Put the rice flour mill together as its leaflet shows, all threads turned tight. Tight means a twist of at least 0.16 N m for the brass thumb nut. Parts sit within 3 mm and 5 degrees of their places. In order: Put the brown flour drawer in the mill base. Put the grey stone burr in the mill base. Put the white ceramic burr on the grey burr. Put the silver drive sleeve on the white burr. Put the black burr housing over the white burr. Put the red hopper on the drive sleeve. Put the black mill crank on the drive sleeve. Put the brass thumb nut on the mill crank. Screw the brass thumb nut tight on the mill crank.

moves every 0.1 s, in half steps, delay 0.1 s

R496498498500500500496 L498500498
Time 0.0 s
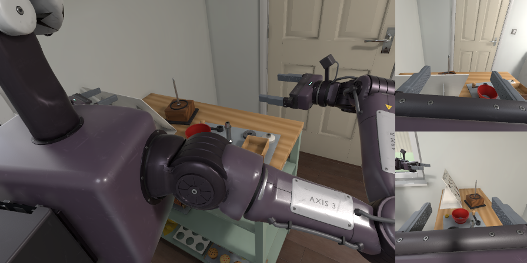C535 R540587417423507564563491577110e559596302 L403590453567507574574501432110e352639352

R496500498498504502500 L501502492500504500500
R496504500494510503489 L506508481500512502500
R494514499489516507500 L512516469500520504500
R492522499485522508492 L517522458499528506500
R490532499481526510500 L520524450499532508500e468484494
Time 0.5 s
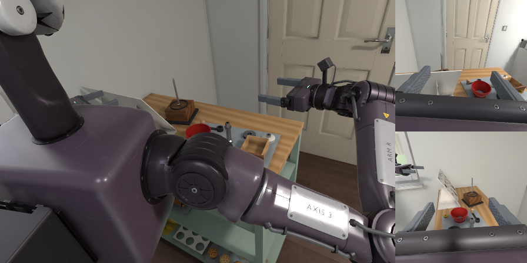C535 R540590418429508570570498571092e557601301 L405593449575509566566502425110e350639351

R490538499479528512492 L520526448499534508500e455476491
R488544499481528512500 L522528446499536508500e445468488
R486548500481528512492 L522528446499536508500e443464491
R486552498479528512500 L520528446499534508500e444460496
R486556498479528510492 L520528446499534508500e446458500
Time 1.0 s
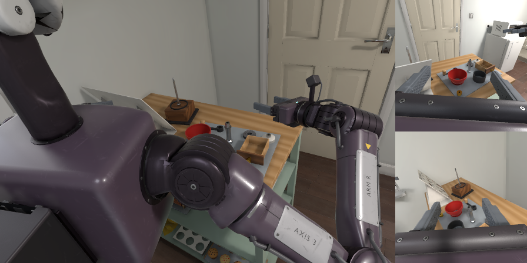C535 R537600418446515583584517552075e546614294 L411600436590515541541505409110e338632348

R484560498481528510500 L520528444499536508500e455460509
R482564498481528512492 L520528444497536508500e460460516
R482568496481528512500 L520528446497534508500e463462520
R482572496481528512492 L518528446499534508500e463458524
R480578496481528512500 L519526444499536508500e466458530
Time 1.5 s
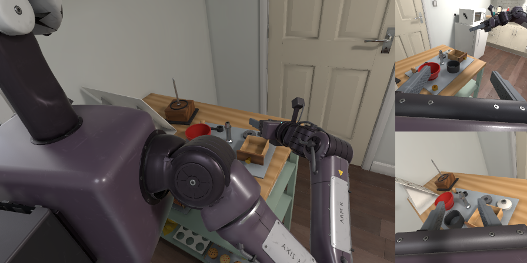C535 R533618418467528590591533523059e534622288 L417608421597523510509505401110e326621350

R478582496481528512493 L518526446499536508500e472460537
R476586495481528512500 L518528446499534508500e473456541
R476588495481528512492 L516528445499534508500e469442545
R477586493481528512500 L516526445499536508500e474440551
R477584491481528512500 L516526445499536506500e487450557
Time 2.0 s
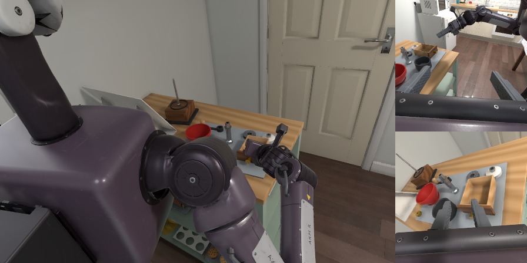C535 R527643417489544589588546488036e521628283 L423616405592531474472503404110e318608360

R481570492483526512500 L514526449499532506500
R487552492483524510500 L511522455499528508500
R493534493487520507500 L508516463499522506500
R498516496491514505500 L505512472500516504500e511498529
R498506496494508503500 L504508482500510502500e506496521
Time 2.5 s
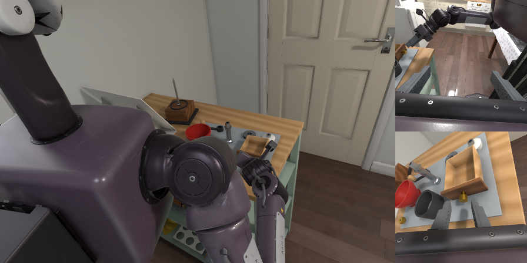C535 R523659416504557582578550462036e509632282 L426622394580535451448500415110e317601373

R500500496
hold
hold
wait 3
L500498496
hold
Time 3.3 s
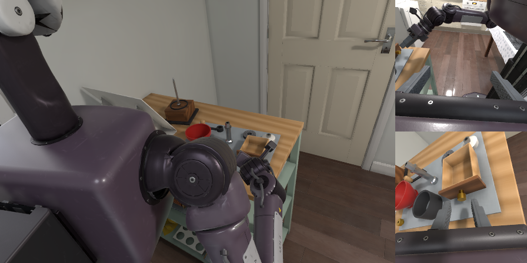C535 R523659415505558581577550459036e509633283 L427623393578535449445500416110e318600375

L500498496
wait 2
R503506508
R503516523
R505520529
R505520529e498516532
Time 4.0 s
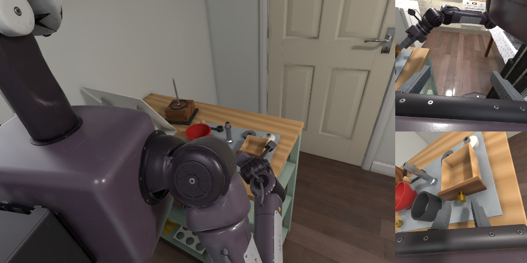C535 R523661418505558581577550459036e509634285 L427623392578536449445500416110e318600375

R503518527
R502514520
R501508510
hold
hold
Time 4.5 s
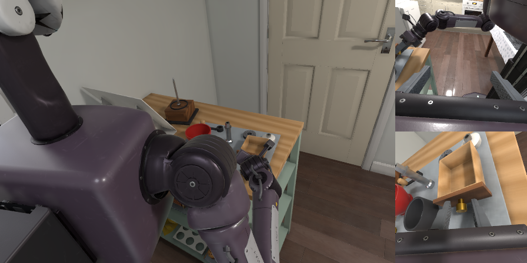C535 R524665425505558581577550459036e509637292 L427623393578535449445500416110e318600375

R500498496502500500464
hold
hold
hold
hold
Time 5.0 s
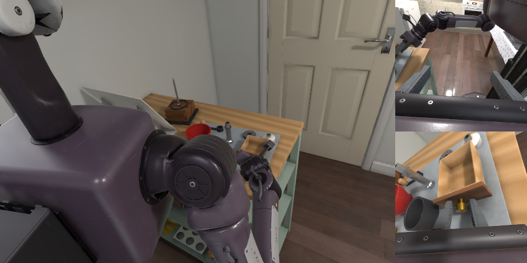C535 R524665424505558581577550460023e509637291 L427623392578535449445500416110e318600375

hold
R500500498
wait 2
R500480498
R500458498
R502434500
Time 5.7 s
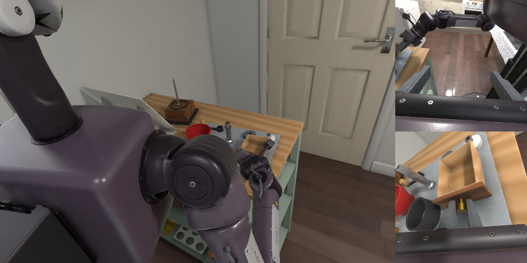C535 R524663424505558581577550460019e510637291 L427623393578535449445500416110e318600375

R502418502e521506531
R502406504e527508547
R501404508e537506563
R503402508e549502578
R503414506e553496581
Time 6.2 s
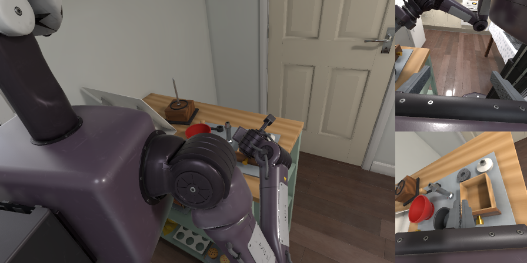C535 R524639426505558582577550460000e516638300 L427623392578535449445500416110e318600375

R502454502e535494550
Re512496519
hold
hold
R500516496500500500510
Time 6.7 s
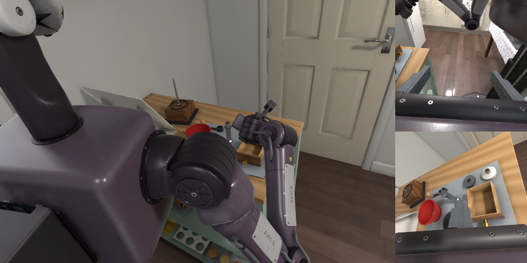C535 R525631427505558581577550460000e523638311 L427623392578535449445500416110e318600375

R500536496500500500514
R495554487
R493566477498500500524
R490572463
R485572456502500500507e447486419
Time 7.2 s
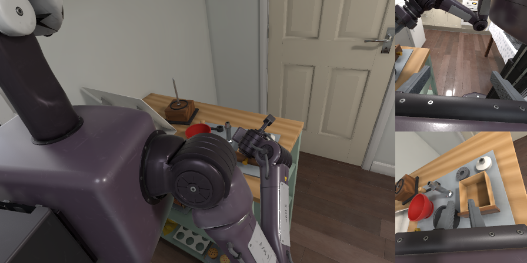C535 R524644424505559581577550459024e516638300 L427623392578535449445500416110e318600375

R485562456e448484430
R488552462e460484449
R491540475500502500500e472488467
R494528485
hold
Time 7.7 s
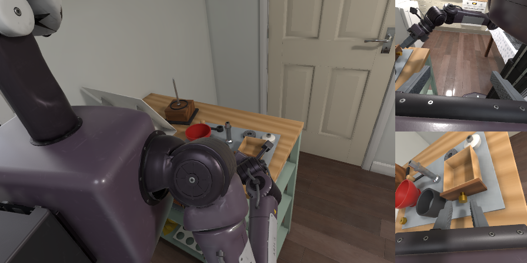C535 R520659415506558581576550459031e505634283 L427623392578535449445500416110e318600375

R498502496
hold
hold
hold
hold
R501508510
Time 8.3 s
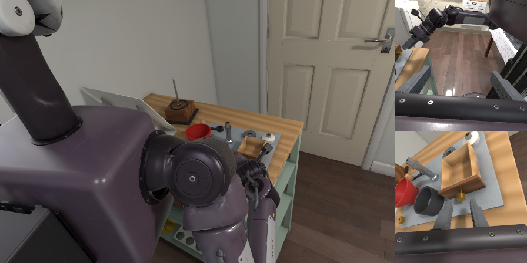C535 R520660414506558581576550459031e504633282 L427623392578535449445500416110e318600375

R501516522
R503520530
R503522530
R503518527502500498500
R502514520
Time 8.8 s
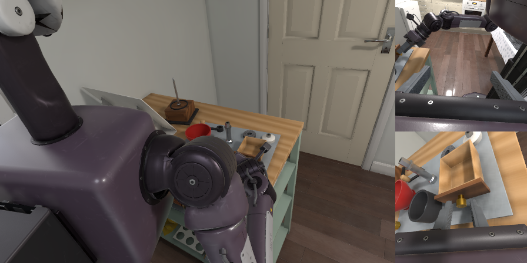C535 R520665421506558581576550459031e505636287 L427623393578535449445500416110e318600375

R501508508
hold
hold
R502498498500500500469
hold
hold
